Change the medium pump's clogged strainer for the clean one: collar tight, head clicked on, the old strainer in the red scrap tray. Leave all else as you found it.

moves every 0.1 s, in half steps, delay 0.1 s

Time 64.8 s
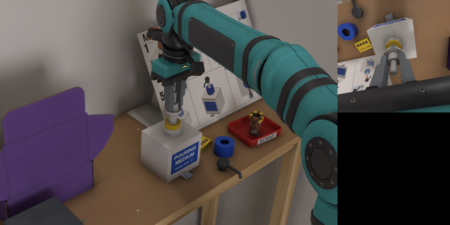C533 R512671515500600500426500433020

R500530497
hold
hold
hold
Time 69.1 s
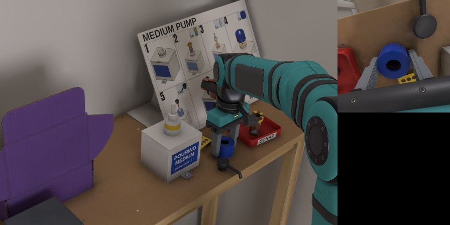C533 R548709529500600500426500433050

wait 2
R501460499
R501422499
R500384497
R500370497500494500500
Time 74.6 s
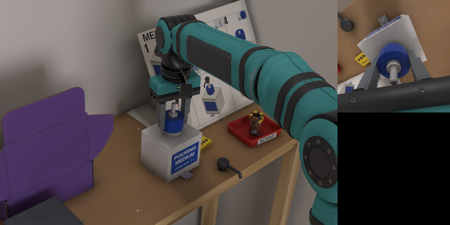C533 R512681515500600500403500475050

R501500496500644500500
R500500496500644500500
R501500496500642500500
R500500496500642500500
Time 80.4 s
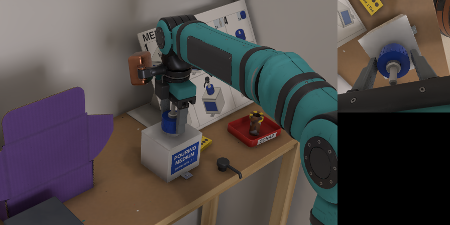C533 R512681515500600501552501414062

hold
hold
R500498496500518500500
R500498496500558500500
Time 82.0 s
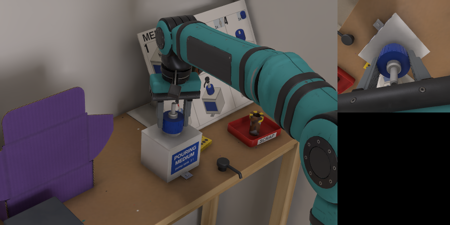C533 R512681515500600500401500514051

R501498496500638500500
R501498497500638500500
R501498497500638500500
R500498497500638500500
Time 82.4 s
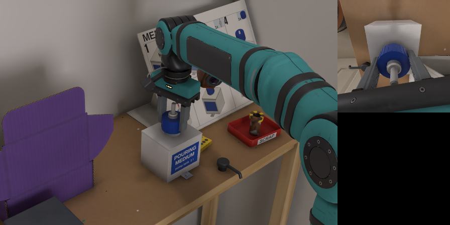C533 R512682515500600500433500574051

R501498496500638500500
R502498496500640500500
R501498496500640500500
R502498496500638500500
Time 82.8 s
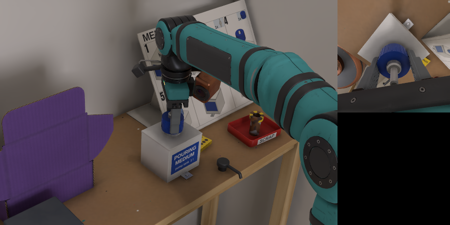C533 R512682515500600500508500600051

R501498496500630500500
R501498497500612500500
R501498497500586500500
R502496496500550500500
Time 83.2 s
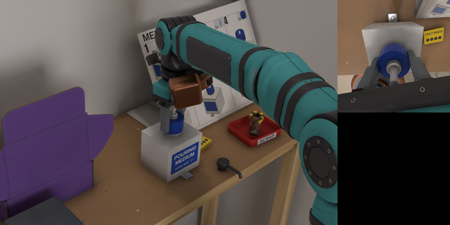C533 R512682515500600500572500570051

R501496496500522500512
hold
hold
hold
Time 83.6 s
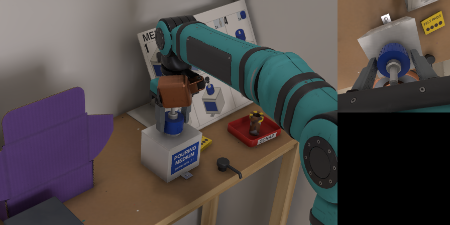C533 R512682514500600500582500558063

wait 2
R501498498500456500500
R501498498500410500500
R500498497500376500500
R500498497500364500500
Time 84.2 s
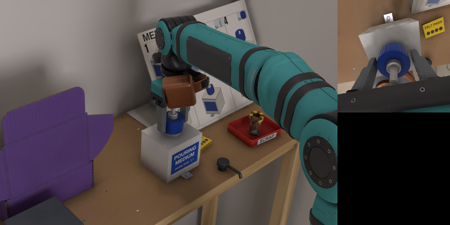C533 R512682515500600500561500579063

R499498498500362500500
R499498498500362500500
R500498498500362500500
R500496498502362500500
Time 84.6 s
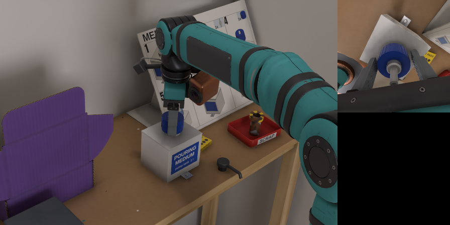C533 R512682515500600499476500597063

R500496498502362500500
R501496498502362501500
R500498497500362500500
R500498497500362500500
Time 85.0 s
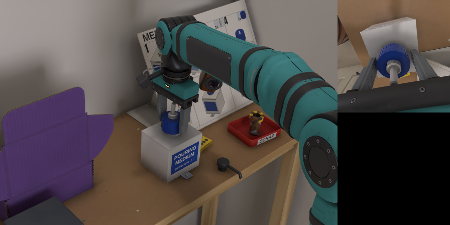C533 R512682515500600500419500559063

R501498497500362500500
R501498497503362501500
R502496498502362502500
R500496498502362502500
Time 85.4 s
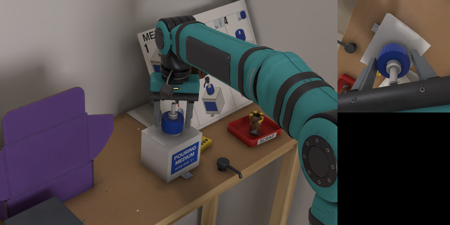C533 R512682515500600500404500473063

R501496498500362500500
R499498497500362500500
R500498497500362500500
R500498497501362502500
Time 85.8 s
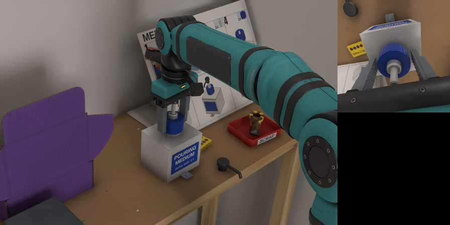C533 R512682515500600500444500417063

R501498497501362502500
R501498498500364500500
R500498498500382500500
R500498498500404500500
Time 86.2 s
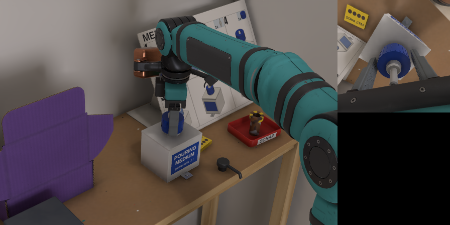C533 R512682515500600500521500402063

R501496498500442500500
R502496496500470500478
hold
hold
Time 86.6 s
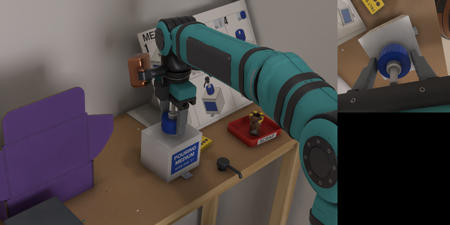C533 R512682515500600501553500415052

hold
R499498497500508500500
R499498497500546500500
R499498497500588500500
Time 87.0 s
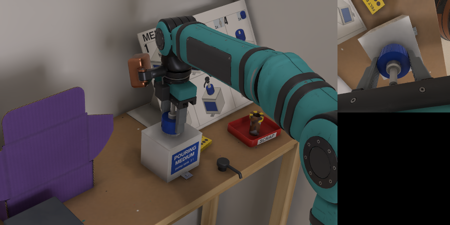C533 R512682515500600500547500412051

R499498497499622502500
R501498498500634500500
R500498498500638500500
R500498498500638500500
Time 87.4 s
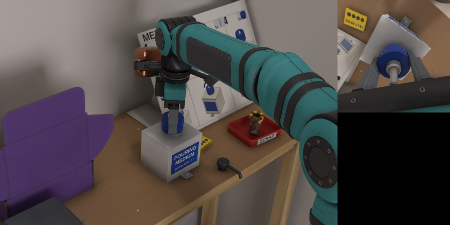C533 R512682515500600500467500406051

R500498498500638500500
R499498498500638500500
R499498498500638500500
R499498499500640500500
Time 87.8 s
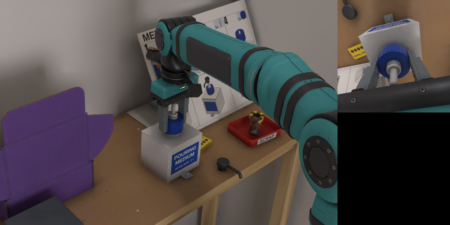C533 R512682515500600500414500449051

R501498498500640500500
R501498498500638500500
R500498498500638500500
R500498498500638500500
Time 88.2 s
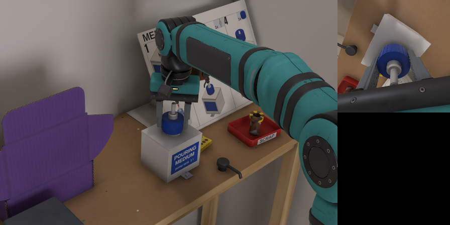C533 R512682515500600500407500537051

R499498498500638500500
R500498500500638500500
R502498499500638500500
R501498498500640500500
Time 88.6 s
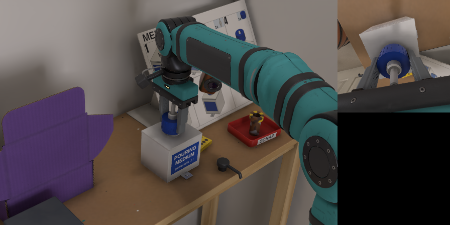C533 R512682515500600500453500588051

R501498498500640500500
R501498498500638500500
R500498498500638500500
R502498498500634500500
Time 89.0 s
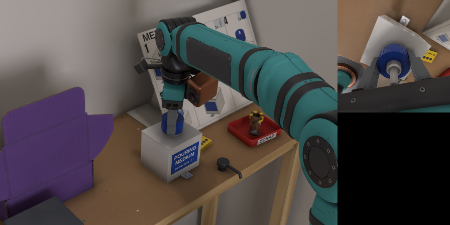C533 R512682515500600500531500595051

R501498497500618500500
R501498497500596500500
R500498497500560500500
R501498499500530500511
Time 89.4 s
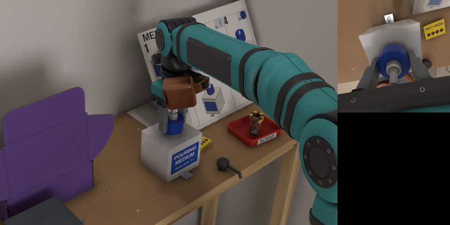C533 R512682515500600500581500559051

hold
hold
hold
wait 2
R500496497500456500500
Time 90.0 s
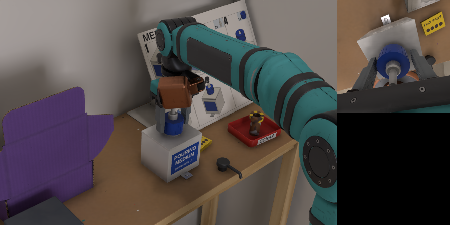C533 R512683515500600500582500558062

R500496497500410500500
R500496497500374500500
R500498497500364500500
R501498497502362499500
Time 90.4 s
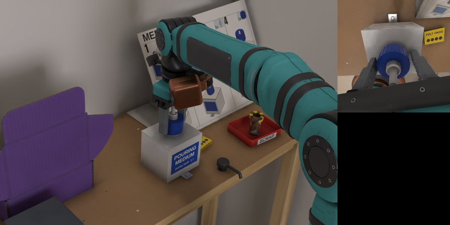C533 R512682515499600500536501593062

R500498496502362499500
R499496496502362500500
R500496496500362500500
R500498498500362500500
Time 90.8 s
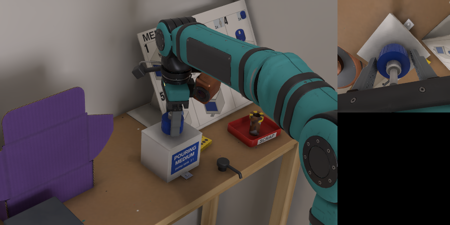C533 R512682515500600500457500590062

R501498498500362500500
R500498497502362501500
R500496497503362500500
R501496497503362501500
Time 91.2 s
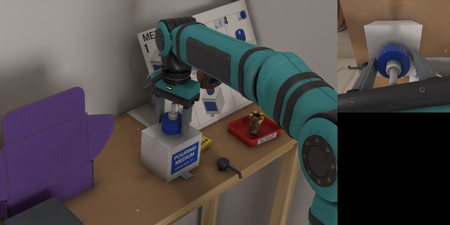C533 R512683515500600499409500541062

R501496497502362499500
R500498498500362500500
R500498496500362500500
R501498496499362502500
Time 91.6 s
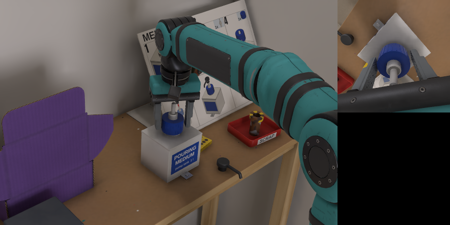C533 R512682515500600500407500463062

R502496496501362503500
R500496497502362501500
R499498498501362502500
R499498498500362500500
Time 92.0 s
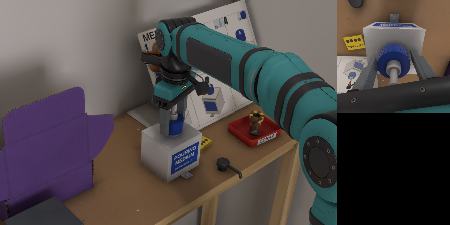C533 R512682515500600500472500404062

R501498498500364500500
R502496498500382500500
R500496496500406500500
R501496498500442500500
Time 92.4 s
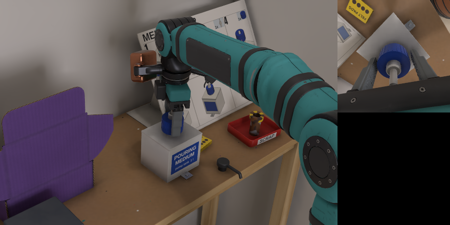C533 R512682515500600500536500407062

R499498497500470500478
hold
hold
hold
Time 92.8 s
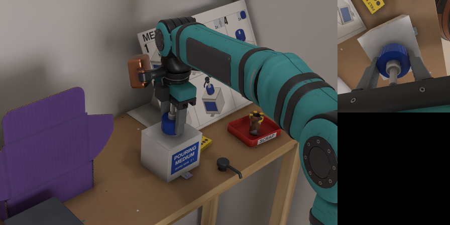C533 R512682515500600500553500415051

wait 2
R499498497500546500500
R499498497500592500500
R499498497500628500500
R501498498500638500500
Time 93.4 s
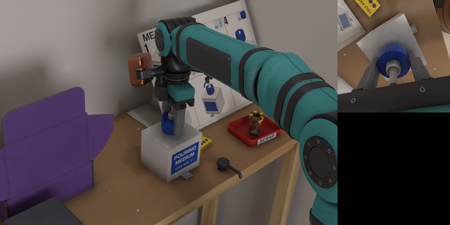C533 R512682515500600500525500403051

R501498496500640500500
R500498496500642500500
R499498496500642500500
R500498496500642500500
